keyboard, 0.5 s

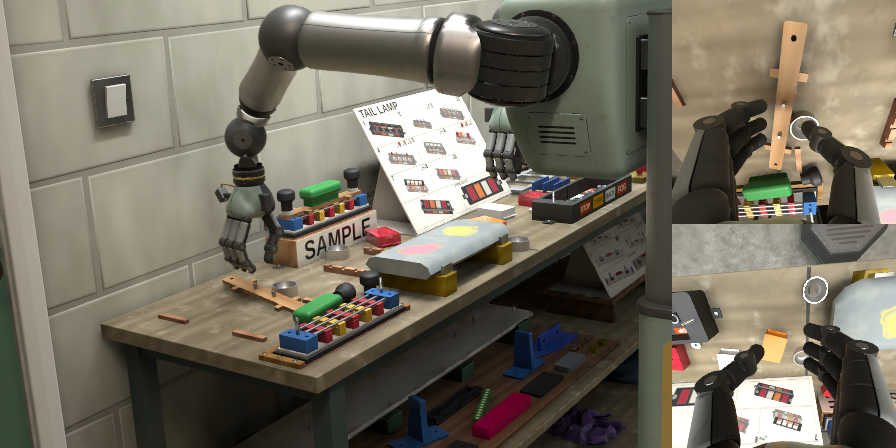R 349 428 2073, -1 100 0, -60 0 -80, 45, tips 0 -32 145, 23 31 146, 0 30 146, -23 30 147. L -184 508 1773, 0 100 1, 75 0 67, 40, tips 0 30 145, 23 -28 147, 0 -28 147, -23 -28 147. Base. Camera 585, -2 25 97, 100 6 0

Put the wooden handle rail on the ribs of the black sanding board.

L> a7 f1 w1 e3
